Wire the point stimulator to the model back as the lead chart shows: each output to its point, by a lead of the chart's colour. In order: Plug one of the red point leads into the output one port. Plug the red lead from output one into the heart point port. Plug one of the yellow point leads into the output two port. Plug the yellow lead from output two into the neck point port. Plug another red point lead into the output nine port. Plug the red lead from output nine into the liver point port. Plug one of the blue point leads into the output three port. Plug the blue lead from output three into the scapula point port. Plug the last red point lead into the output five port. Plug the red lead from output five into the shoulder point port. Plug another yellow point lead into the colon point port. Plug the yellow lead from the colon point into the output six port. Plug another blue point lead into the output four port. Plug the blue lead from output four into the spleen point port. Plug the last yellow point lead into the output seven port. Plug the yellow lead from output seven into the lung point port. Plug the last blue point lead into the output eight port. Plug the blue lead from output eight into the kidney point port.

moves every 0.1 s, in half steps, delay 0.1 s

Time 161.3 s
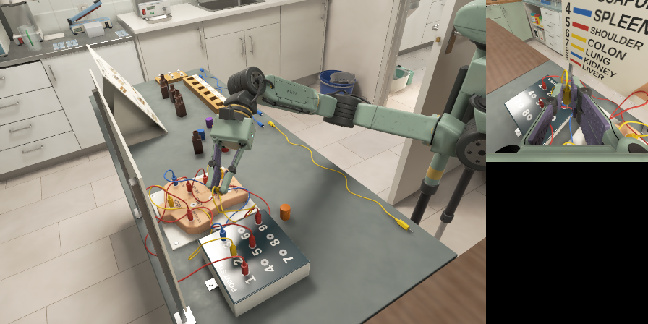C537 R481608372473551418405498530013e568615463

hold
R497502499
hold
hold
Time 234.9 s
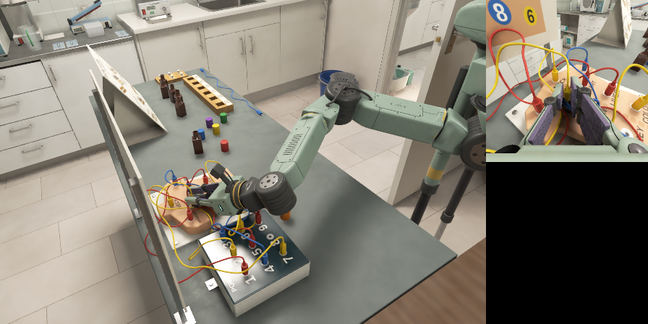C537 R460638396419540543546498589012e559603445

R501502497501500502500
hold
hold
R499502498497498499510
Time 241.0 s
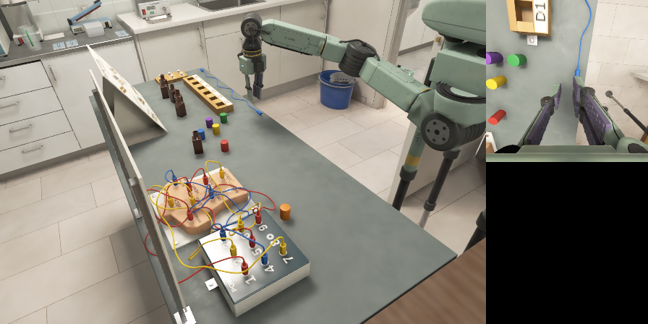C537 R503631527499600501585501553021e588596506

R512510535
R503508510
R500504500
R499504498
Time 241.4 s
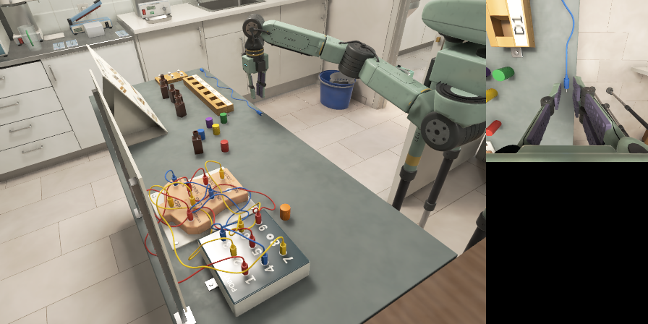C537 R505633533500600500587500549021e587597507

hold
hold
R502500499
hold
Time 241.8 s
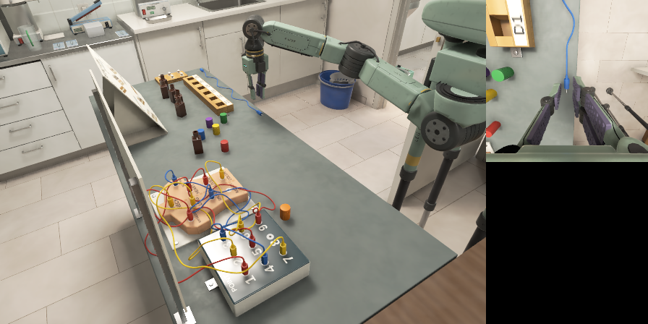C537 R505634533500600500587500549021e588598507

R500500500
R500504500
R499526498
R501550497
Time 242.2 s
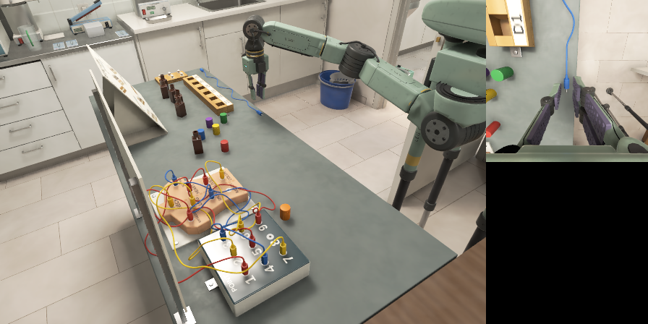C537 R505634533500600500587500549021e588598507

R501562497
R501560497498500501500
R501548497
R500534500
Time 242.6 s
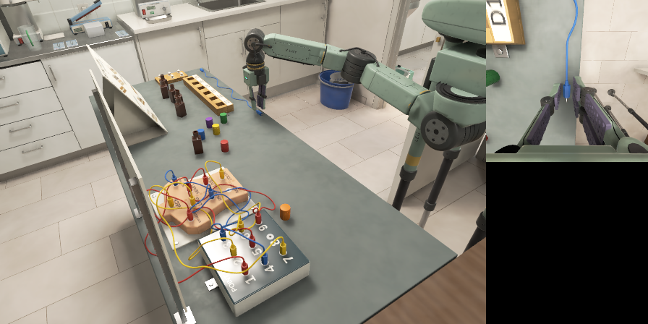C537 R505647533500600500587500549021e590604510

R500520500
R500510500
hold
R500502500
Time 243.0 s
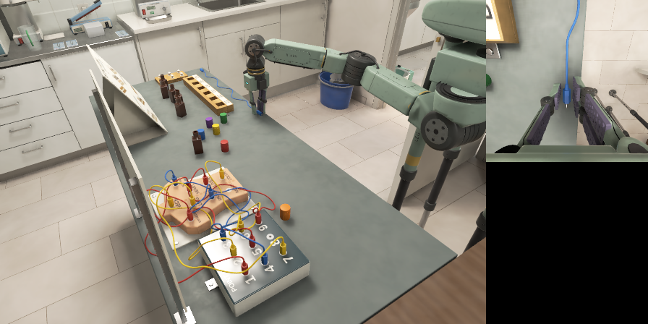C537 R505650532500600500587501549020e591606511

hold
hold
R500502500500500500491
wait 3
R499484494500498500500
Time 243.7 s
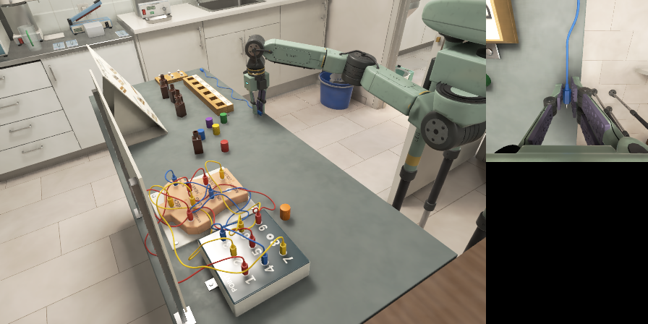C537 R505650532500600500587500549013e591606511

R500458487503494501500
R498428471506488503500
R499410455510480506500
R500406441512476509500
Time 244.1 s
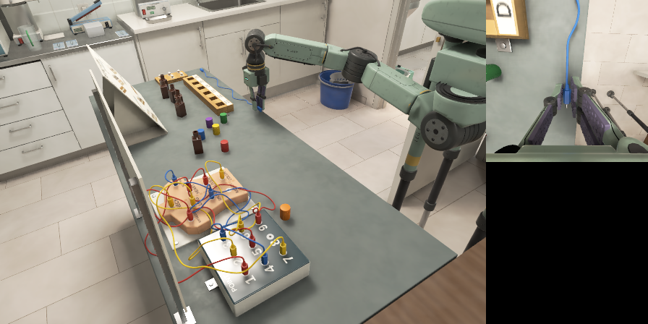C537 R505642530499600502585500552013e592602510

R501408431513472511500
R501418422513470511500
R502430410513470511500
R503450401512470514500e520484503
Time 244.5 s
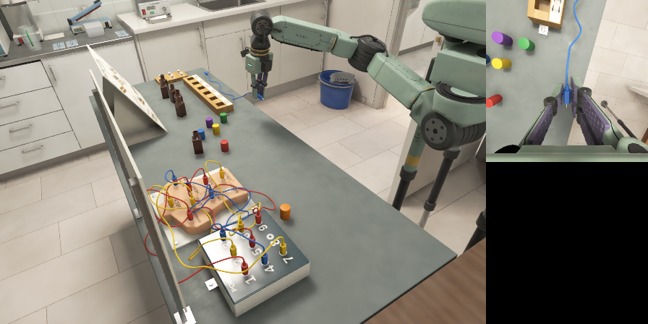C537 R505624516490599510574500568013e597593510

R507464394512468514500
R507478391510466515500
R507486387511466517500
R508492389509466518500
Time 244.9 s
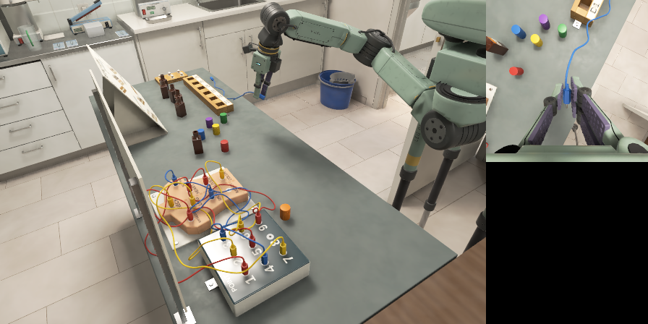C537 R506615494477596516556500583013e601589511

R509492391508466519500
R510494392505466518500
R509494395505466518500
R511496394504464520500
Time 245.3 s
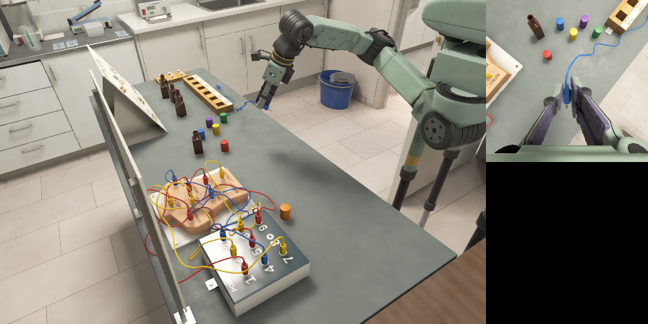C537 R508614472461591515535499594013e602589511

R512496396502466521500
R513494398501466520500
R513494398501466520500
R514494399500466521500
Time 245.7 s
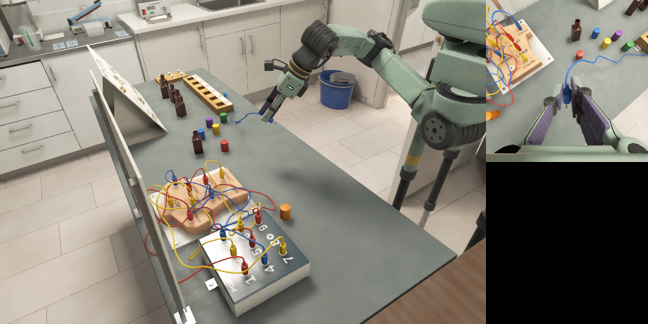C537 R511612450445583507511499599013e600591511

R514494399498466522500
R516496398497464520500
R517496397497464520500
R517496400495466521500
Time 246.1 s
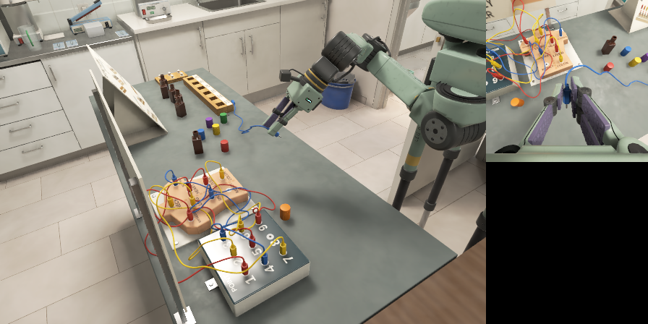C537 R514611429433574492487499599013e595593510

R517496400493466520500
R516496398493466520500
R511496399493466520500
R505498395490464519500
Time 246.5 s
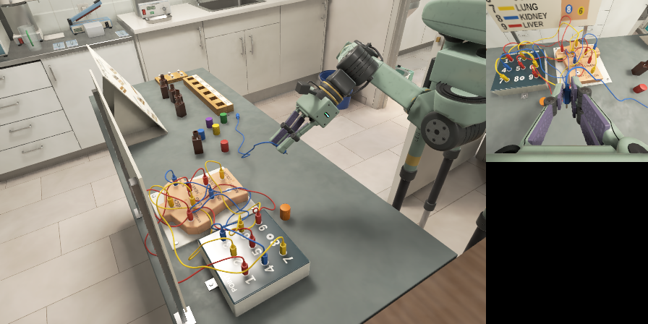C537 R517610408428563473464499593013e588597507

R495500394489464517500
R483500396487466518500
R468502399487468518500
R459512402486466517500
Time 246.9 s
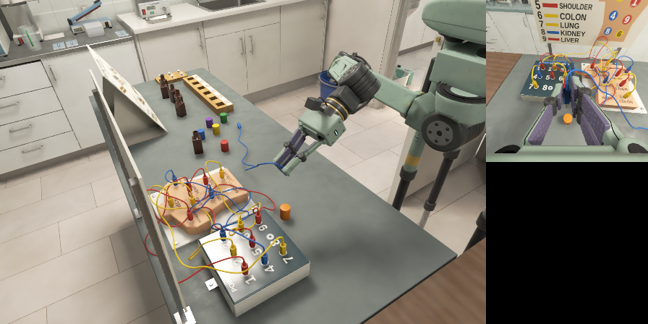C537 R516610387429551451443499582013e577604501

R453530409485468515500
R459550431487472514500
R471572454490478510500
R483576477492486507500
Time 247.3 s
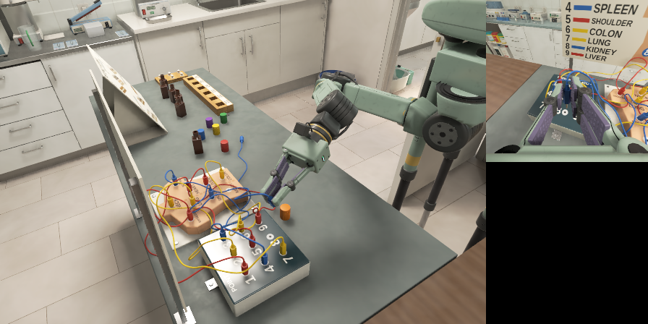C537 R508615368438539432426499567013e567617494

R494564494
R499540503498498501500e511528508
R499520503
R498510501
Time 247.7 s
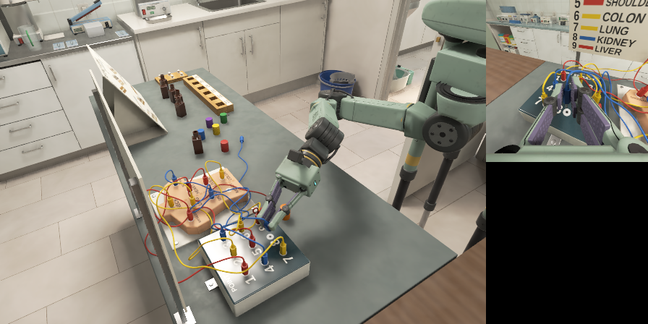C537 R506628365441534427422499562013e568630493

R499506498
R499504498
hold
hold
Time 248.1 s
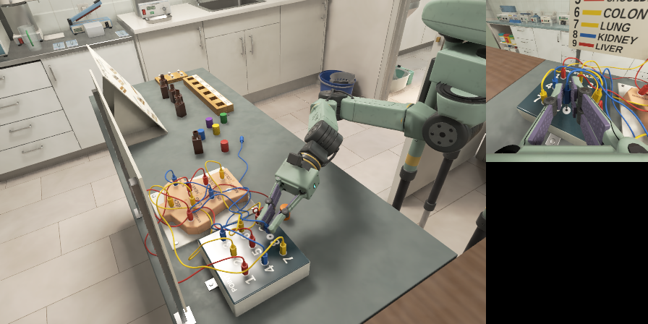C537 R506629365442534427421498562013e568630494

hold
R500508500
R499516498
R499518498
R499516498
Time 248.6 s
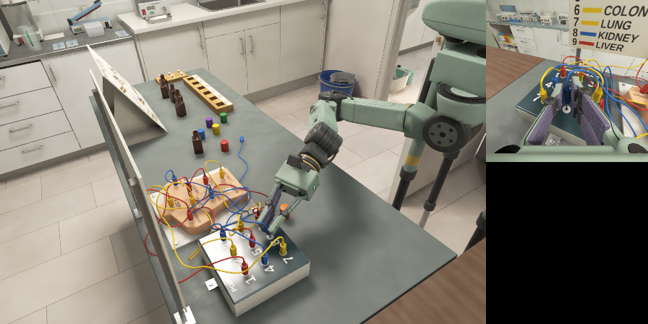C537 R506631365442535427421499562013e568632493

R501510502
R503508505
R507506508
R508506511
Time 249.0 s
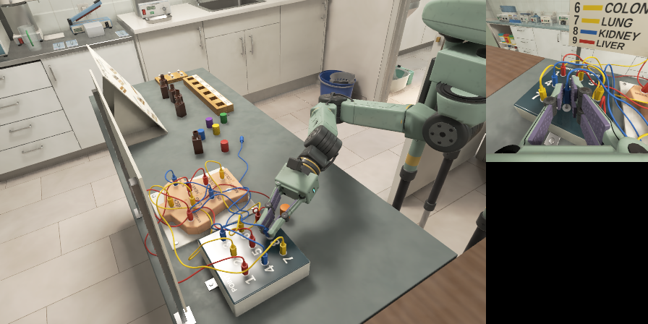C537 R506632365441534426421498562014e568634493

R508506511502500499497
R507506510
R503506505
R500506500
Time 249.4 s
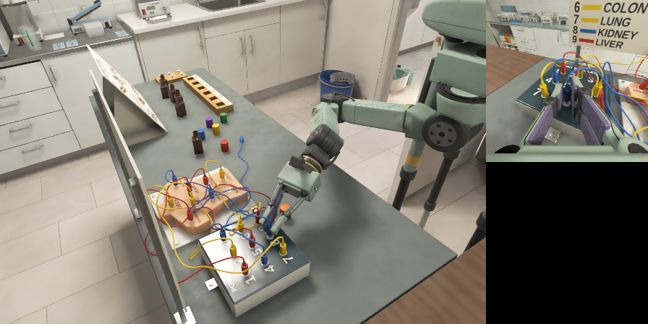C537 R507633367441534426421498562013e570634495

hold
hold
R500508500500500500493
R500512500498500501500
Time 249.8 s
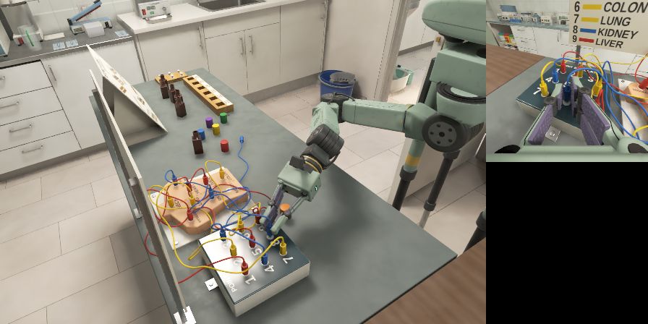C537 R507633367441534426421498562013e570634495

R500518500
R500522500
R500526500503500496500
R499528498
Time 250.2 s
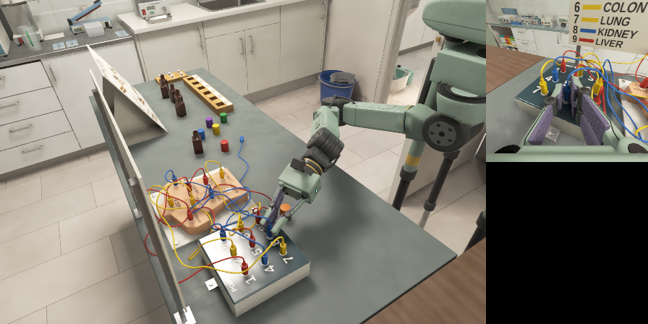C537 R508634367441531426421498562012e572638495

R499520498506500494500
R499518498509502491500
R499512498505502493500e493478499
R500506500499500498500e501494502
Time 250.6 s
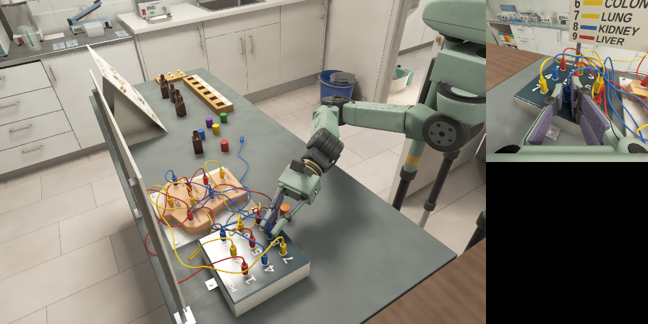C537 R508635367441534427422498562012e571637495

R500504500e504506503
Re502508499
R500504500500500500500
hold
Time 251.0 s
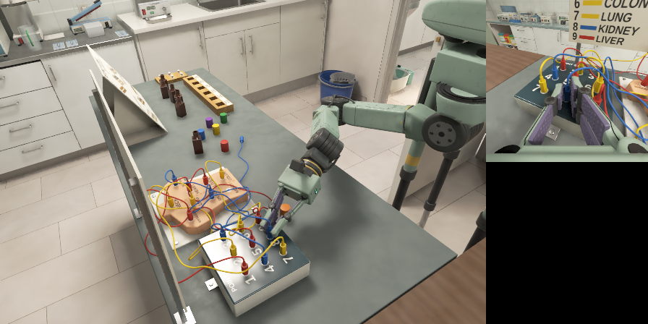C537 R508635367441533426422498562012e571637495

hold
R500504500499500498510
R500504500499500498508
hold
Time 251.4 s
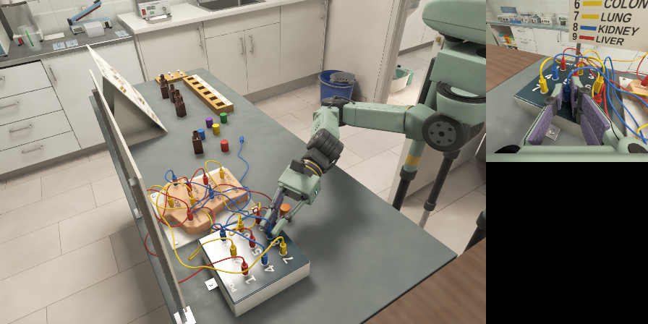C537 R508635367441532426421499562015e572638495

hold
R500500504
R511494521
R525482543502500499500e536472537
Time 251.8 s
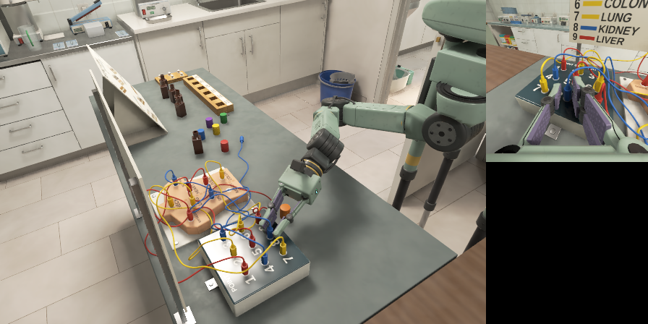C537 R508635367441532426421499562020e572638495

R535462570505498497500e558432562
R532450585510494493500
R513446588517492489500e566384555
R496444582523488483500
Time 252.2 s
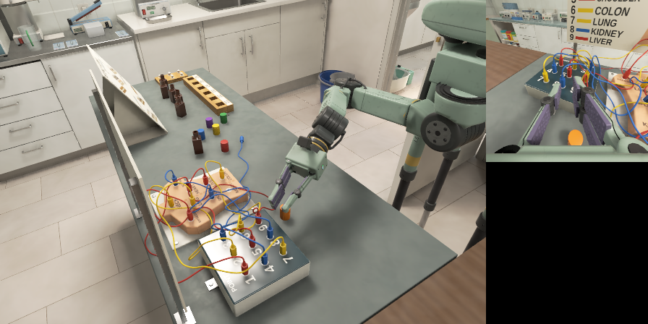C537 R514628382444538427420498560020e583626506

R485444581526484481500e524428510
R478448585528482480500
R473462589531480481500
R473480589533480480500
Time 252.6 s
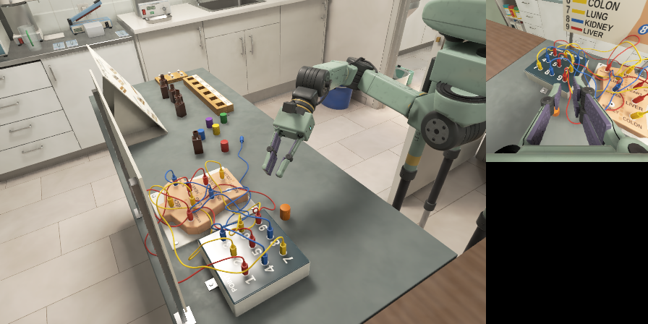C537 R511617399457558430414499551020e590611510

R474496591533480482500
R475510588533482485500
R474518591535482485500
R473522589535482485500
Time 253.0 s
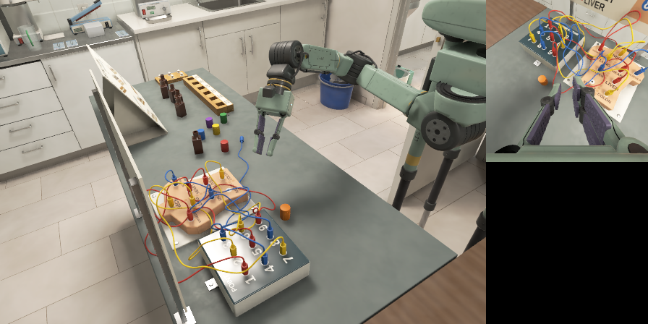C537 R506617418474576441408499539020e587604508

R472524592535480485500
R472528595536480487500
R472528595535480490500
R473528597536480492500
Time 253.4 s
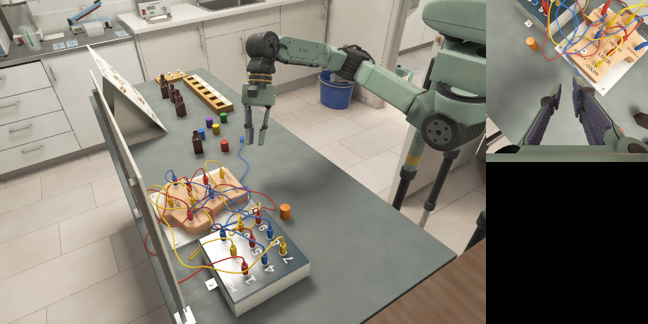C537 R501622437489590459403500526020e582598504

R471530602537480493500
R471530606537480493500
R471530606534480495500
R470530609533480498500
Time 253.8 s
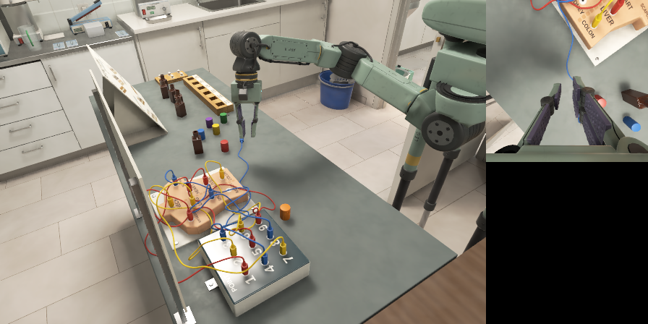C537 R495628458498598481401500512020e578594500

R472526604529484498500
R477518588522488499500
R483512561516490500500
R491508530
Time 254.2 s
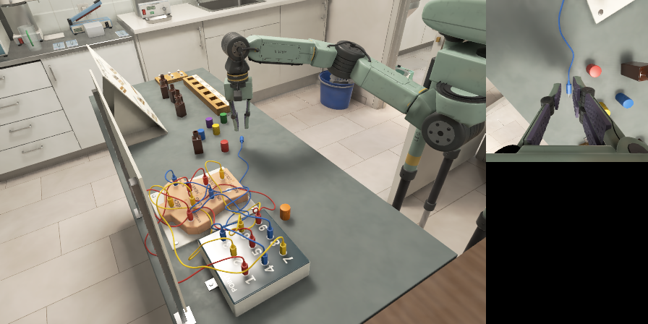C537 R490632477500600497400500501020e576593497

R498506508
R499506503
hold
R500504500
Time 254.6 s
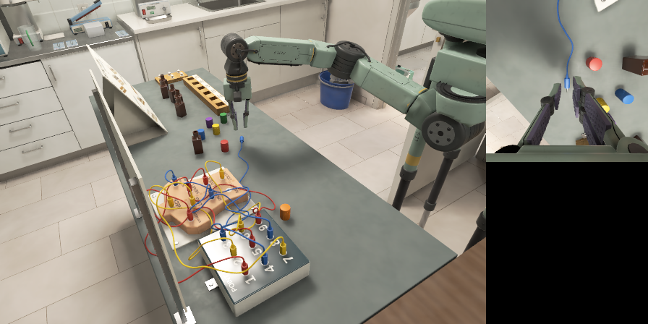C537 R489634480500600500400500499020e576593497

hold
R500500500
hold
hold
R500526500
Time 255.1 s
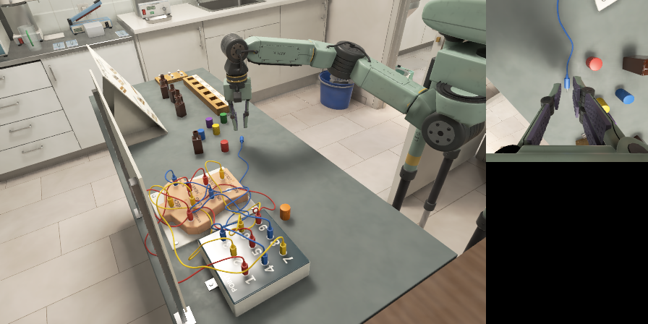C537 R489634480500600500400500499020e576593497

R500552500
R499566503
R499562503502498499500
R500546500
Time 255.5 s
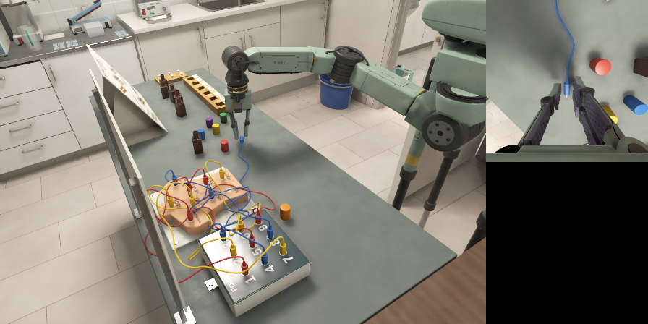C537 R489644480500600500400500499020e576597499

R500534500500500500500
R500518500
R500510500
hold
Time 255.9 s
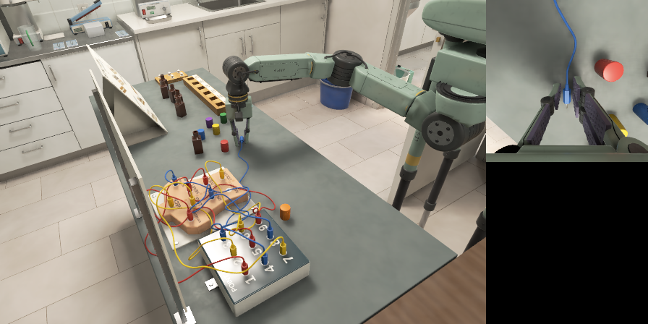C537 R489650480500600500400500499020e576601500

hold
R500502500500500500490
hold
hold
R500500500500500500496
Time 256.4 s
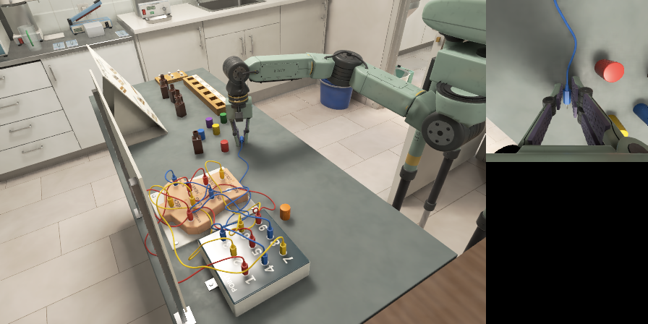C537 R489650480500600500400500499014e576601500

R501484497498500501500
R502456492496504500500
R504424482488510499500
R503404471479516500500
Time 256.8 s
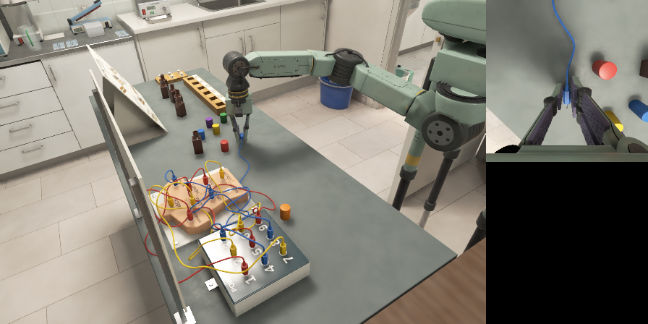C537 R490645479500600498400500501013e577599500

R506394460471520502500
R510400456470522503500
R513414448469524505500
R517428439469524505500
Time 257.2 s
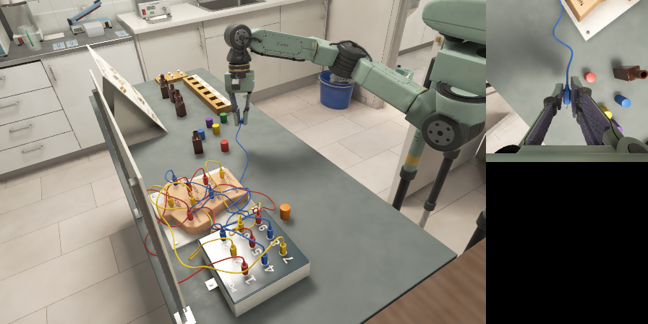C537 R491624470496598479401500515013e577593498

R519442431468524508500
R522454427468524508500
R522466427469524510500
R521474425469524510500
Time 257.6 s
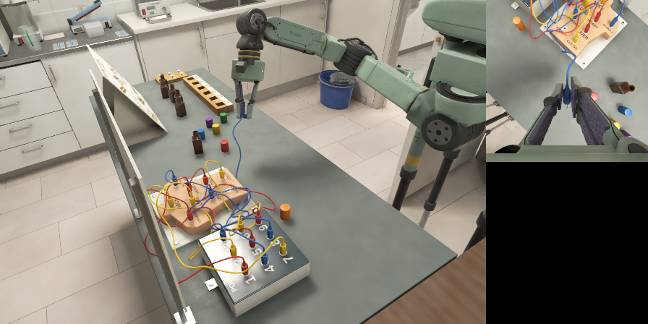C537 R495612456486590460405499532013e582593502

R517480423468524513500
R511486424469524514500
R499490423470524516500
R490494422471524518500e519522515
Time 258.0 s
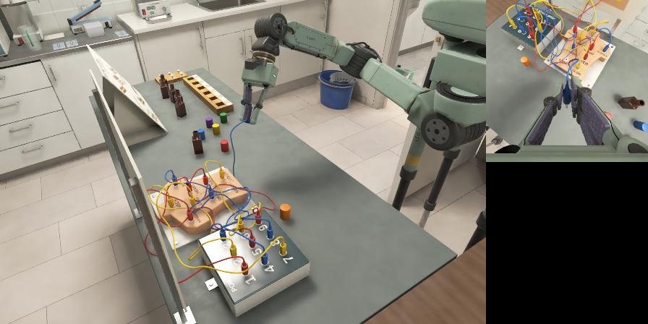C537 R498608440469578446413499548013e589599508

R477500424474524519500e512518509
R466504428474524519500e500522504
R455510429473524521500
R450518432476524522500
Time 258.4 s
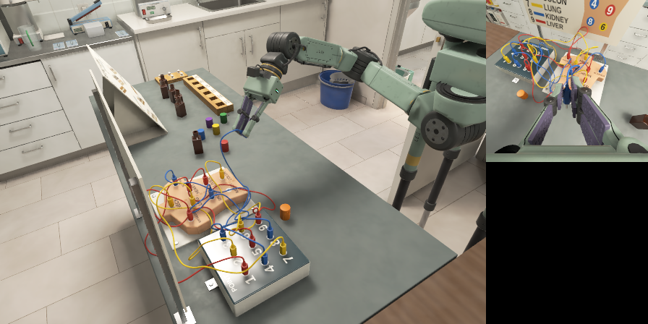C537 R493608425450563440422499563013e592603510

R449536434477524524500
R453556441478526526500
R464576454481522524500e487538498
R481586469485516519500e489574501
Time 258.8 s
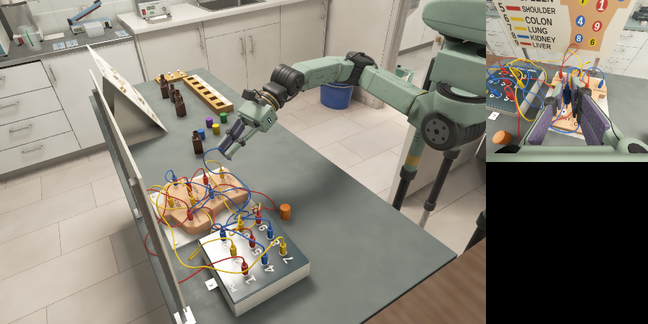C537 R482616412431544442435498576013e589606509

R493582483489512513500
R502562495495506507500
R502542499
R500520500
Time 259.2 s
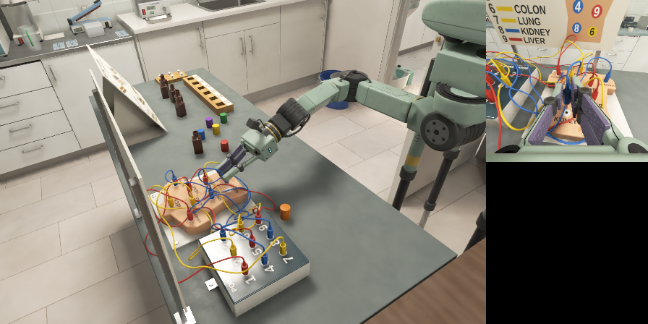C537 R481631409424534445441498580013e588621510

R497510499
R497506499
R497504499
R499502498
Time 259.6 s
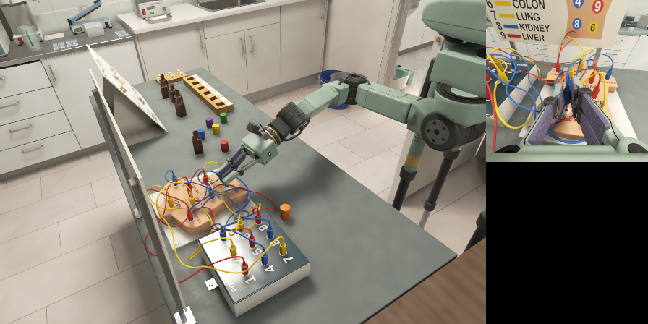C537 R481633409424534445441498580013e588624509

hold
hold
R500502500
hold
R499508498
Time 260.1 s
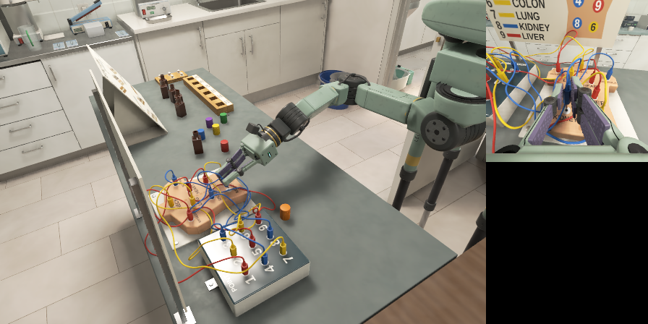C537 R480634409424535445441498580013e587624509

R501510497
R505508493
R512502489e499506498
R517500484e500504500
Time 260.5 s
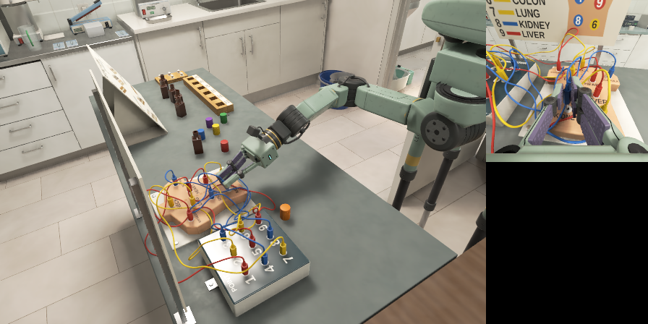C537 R481635408424534445441498580013e587626509

R516500483e496508497
R516500483e496510497
R511498487e495506496
R492488511e505486504
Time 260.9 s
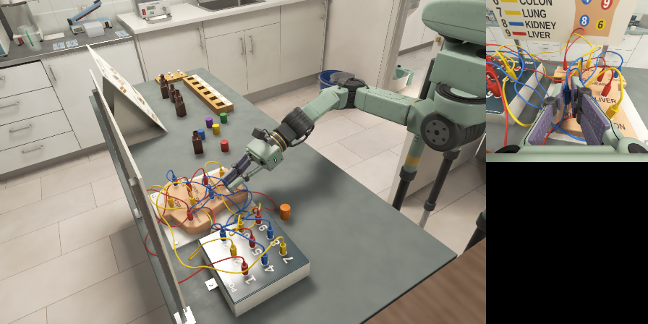C537 R484635405424535445441498580013e587627509

R472480533e506464506
R473484530e506466506
R488496511
R497502499
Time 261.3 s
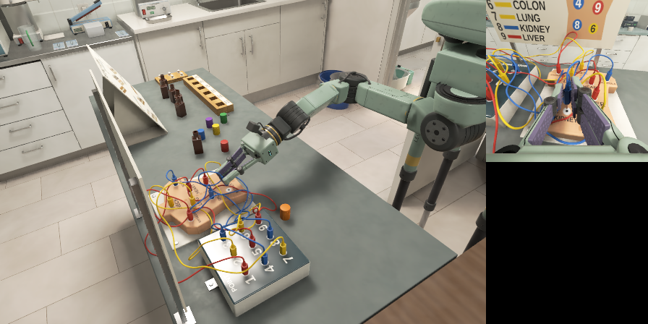C537 R481632409424535445441498580013e587622509

R497506499
hold
R500502500
hold
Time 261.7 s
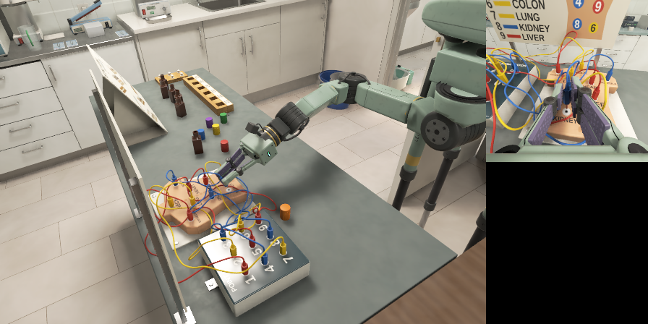C537 R480633409424535445441498580013e587623509

hold
R501506502
R501514502
R500518500
R499516498
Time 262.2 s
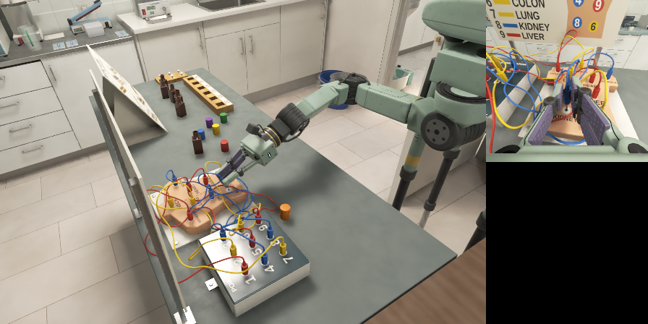C537 R480634409424535445441498580013e587624509

R503510501
R506506506
R508504507
R511504508
